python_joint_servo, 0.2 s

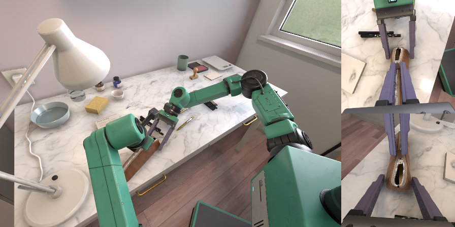R joints -54 119 29 94 -8 48 -98, 502 -142 14, 19 78 -60, 97 -23 0, 61. L joints 82 10 -60 59 -92 86 -54, 506 -101 69, 4 -51 -86, -98 14 -13, 9. Torso joints 496. Camera 341 197 539, 21 -70 -68, -93 -36 8
right.servo_j([-0.942, 2.083, 0.501, 1.638, -0.139, 0.832, -1.714])
right.gripper.move(0.061)
left.servo_j([1.439, 0.175, -1.042, 1.036, -1.612, 1.510, -0.946])
left.gripper.move(0.009)
torso.move(0.496)

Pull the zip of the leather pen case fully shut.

right.servo_j([-0.946, 2.092, 0.500, 1.632, -0.135, 0.833, -1.709])
right.gripper.move(0.051)
left.servo_j([1.444, 0.110, -1.062, 1.003, -1.624, 1.484, -0.925])
left.gripper.move(0.000)
